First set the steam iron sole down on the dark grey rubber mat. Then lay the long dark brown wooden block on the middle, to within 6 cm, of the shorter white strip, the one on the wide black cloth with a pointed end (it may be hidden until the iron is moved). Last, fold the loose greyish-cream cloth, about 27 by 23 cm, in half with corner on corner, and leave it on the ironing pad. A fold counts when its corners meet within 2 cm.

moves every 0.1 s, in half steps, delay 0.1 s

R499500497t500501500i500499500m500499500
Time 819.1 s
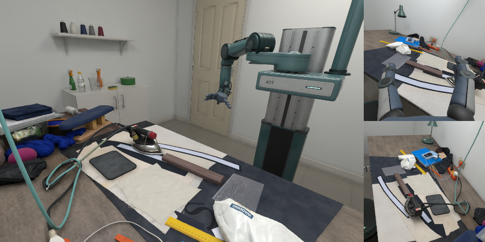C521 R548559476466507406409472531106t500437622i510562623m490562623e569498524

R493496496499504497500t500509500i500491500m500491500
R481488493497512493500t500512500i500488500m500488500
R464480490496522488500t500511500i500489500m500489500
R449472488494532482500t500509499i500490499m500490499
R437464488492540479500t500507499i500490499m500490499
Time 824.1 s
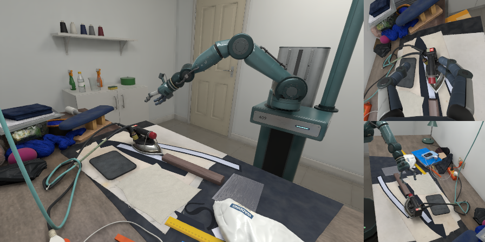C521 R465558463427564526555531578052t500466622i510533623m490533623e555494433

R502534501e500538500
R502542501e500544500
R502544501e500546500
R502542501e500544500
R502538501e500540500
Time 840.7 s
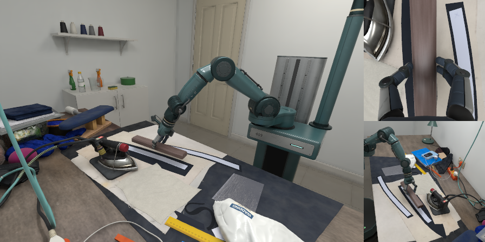C521 R472604442461591516547504588040t500473621i510527622m490527623e539514431

R467552524
R488550509
R500536500
R503516499
R503502499500498500500
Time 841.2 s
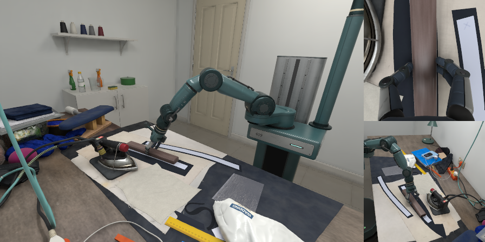C521 R465616447461591516546504589040t500473621i510527622m490527623e530525436

hold
hold
R502500501t500525491i500479494m500479494
Rt500509498i500493499m500493499
Rt500499500i500501500m500501500
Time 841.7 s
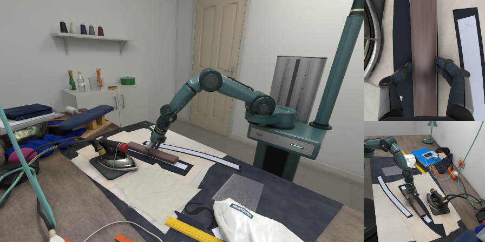C521 R465616447461591516545504589040t500473621i510527622m490527623e529525437

Rt500498500i500502500m500502500
Rt500497500i500503500m500503500
Rt500497500i500504500m500504500
Rt500488500i500511500m500512500
Ri500511500
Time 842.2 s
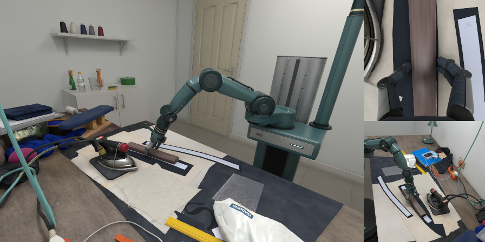C521 R465616447461591515545504589048t500468622i510531623m490531623e529525437

R503498499t500492500
Ri500504500m500504500
hold
hold
hold
hold
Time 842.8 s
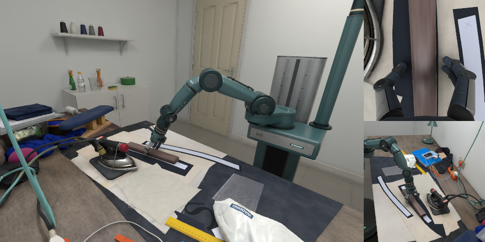C521 R465616447461591515545504589067t500459622i510540623m490541623e529525437

hold
hold
R504498500
R505498499
hold
hold
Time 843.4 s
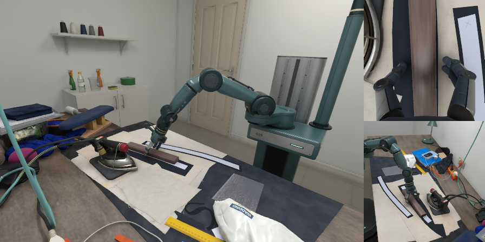C521 R465616447461591515545504589067t500459622i510540623m490541623e530525436

hold
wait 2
Re496496507
Re493492512
hold
R502498501t500503500i500498500m500498500e494496513
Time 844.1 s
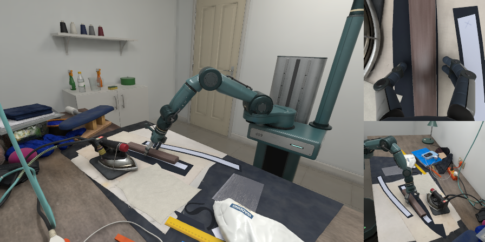C521 R465616447461591516545504589067t500459622i510540623m490541623e529524438

R503484499t500512500i500489500m500490500e499486513
R503462499t500513500i500487500m500488500
R508446479507498504500i500488500m500488500
R515440456518494509500t500510500i500489500m500488500
R523456432522490514500t500505500i500496500m500496500
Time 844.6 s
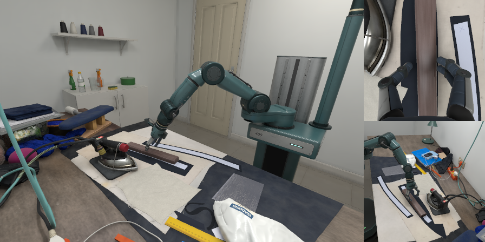C521 R466608444459589518544502590044t500471622i510528623m490529623e531519438

R529482417521486520500t500500501i500499500m500499500
R530496408507482523500t500502500i500498500m500498500
R530498406492478521500t500514496i500489497m500488497
R531500407480476514500t500504500i500498500m500497500
R531500407471476506500t500514496i500489498m500490498
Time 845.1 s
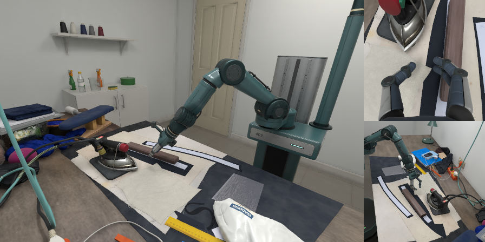C521 R473604420441579515528503596026t500480621i510521622m490521622e543515418

R532500409468474495500t500495502i500502502m500502502
R530500408472474485500i500502501m500502501
R523500420481478481500
R515500441492484483500e469476500
R510498457497486486500e475482503
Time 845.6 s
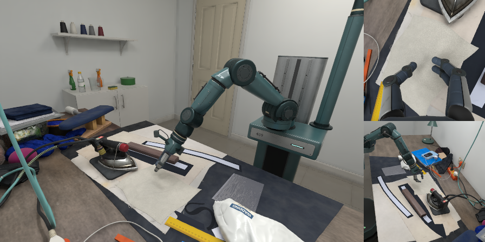C521 R481604395449584484509524597028t500478622i510521623m490521623e549515412

R511496462497488489500e488494497
R512496461500490488500e498506485
R516498447507488485500
R521500431516486482500
R522498422524486480500
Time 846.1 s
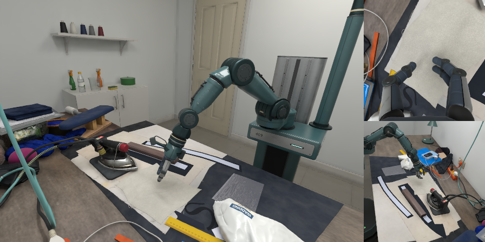C521 R485604381463591481500520598030t500477622i510521623m490521623e547514408

R521498419530490478500
R521498424530492481500
R517498442524494487500
R510498464517498492500
R505498484
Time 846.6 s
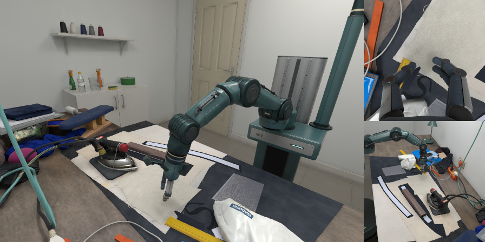C521 R490604362479598503494495600030t500477622i510521623m490522623e548527392

hold
R501498503500500500500
R501498503
hold
R501502503
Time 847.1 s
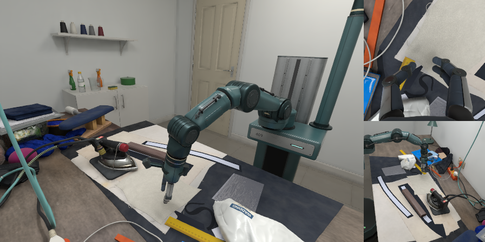C521 R491604361480598506494493600030t500477622i510521623m490522623e547531389

R497512498499500502500
R494522491
R489534484500500504500
R487542483
R492540490501500503500
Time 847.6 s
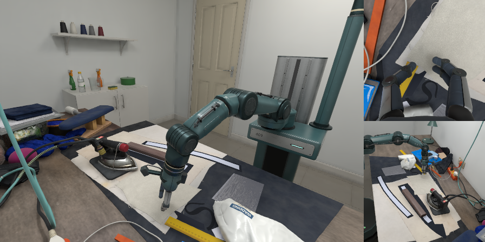C521 R489610358478597506494493600030t500477622i510521623m490522623e546536388

R498532496
R500522500499500502500
R502516501
R501508503
hold
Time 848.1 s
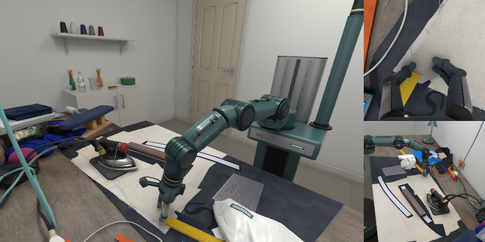C521 R488618356477597506494493600029t500478622i510521623m490522623e545545387

hold
hold
hold
R501502503
R501504503
R502504504
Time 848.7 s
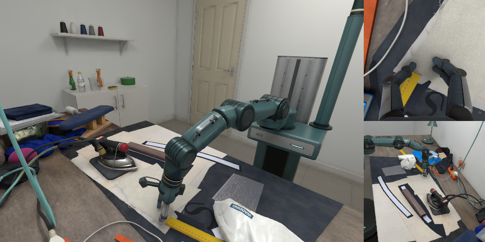C521 R488618356477597505494493600029t500478622i510521623m490522623e545546387

R502506504
hold
hold
R501504505t500504500i500495500m500495500
R502506508
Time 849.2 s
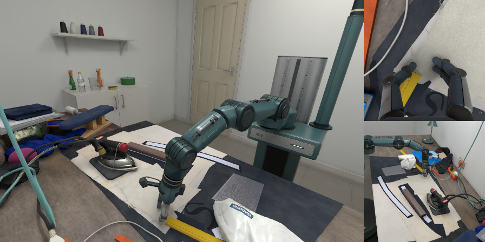C521 R488618356477597505494493600029t500478622i510521623m490522623e545546387

R500506512t500505500
R502506513t500504500i500495500m500496500
R502506513t500504500i500495500m500496500
R502506513t500504500i500495500m500497501
R502504513t500504500i500495500m500497501
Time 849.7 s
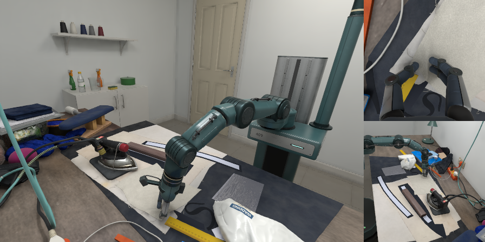C521 R488618358477597505494493600018t500483622i510515623m490515622e545544388

R502506513t500504500i500495500m500498501
R501506510t500504500i500495500m500498501
Rt500504501i500495500m500498502
Rt500504501i500495500
R501506505t500504501i500495500m500498502
